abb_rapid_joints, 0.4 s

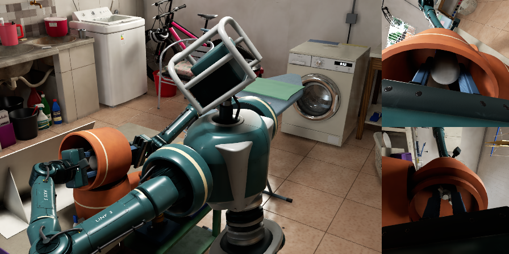R joints 89 37 -119 109 55 44 96, 392 49 222, -2 97 23, -27 -22 94, 21. L joints 51 71 -51 114 -31 55 -146, 395 147 246, 0 -97 -23, -29 22 -93, 48. Torso joints 416. Base. Camera -447 901 865, 50 -76 -41, -84 -55 0
T_ROB_R: MoveAbsJ [88.9,37.5,-118.8,108.9,54.8,43.5,95.7], vmax, fine, tool0;
T_ROB_R: g_MoveTo 20.8;
T_ROB_L: MoveAbsJ [51.0,70.9,-51.2,113.5,-31.3,55.4,-145.8], vmax, fine, tool0;
T_ROB_L: g_MoveTo 48.3;
Set_torso [415.6];
Set_base [0.0,0.0,0.0];

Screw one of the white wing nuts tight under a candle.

T_ROB_R: MoveAbsJ [89.4,37.3,-119.4,109.0,55.3,44.1,104.1], vmax, fine, tool0;
T_ROB_R: g_MoveTo 11.7;
T_ROB_L: MoveAbsJ [51.0,71.0,-51.2,113.7,-31.3,55.3,-145.8], vmax, fine, tool0;
T_ROB_L: g_MoveTo 45.7;
Set_base [0.1,0.0,0.0];
